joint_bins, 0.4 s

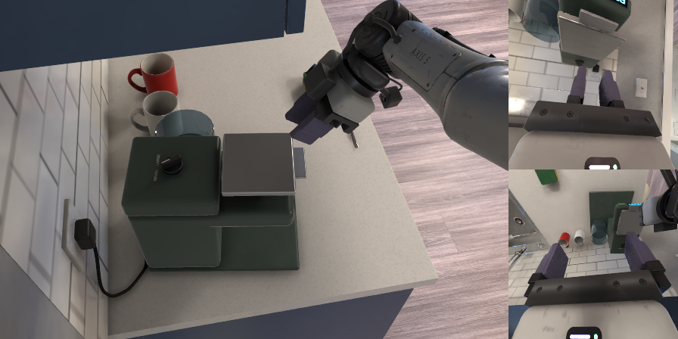R joints 108 47 -90 110 -74 98 -116, 472 -212 1444, 0 0 -100, 0 100 0, 94. L joints 99 8 -114 103 54 -72 107, 538 -43 1256, 61 -1 -79, 1 100 0, 24. Torso joints 703. Camera 683 412 1791, -9 -59 -80, -98 17 -1

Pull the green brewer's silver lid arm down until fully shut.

128 128 128 128 128 128 128 255 136 132 135 145 134 117 133 211 128
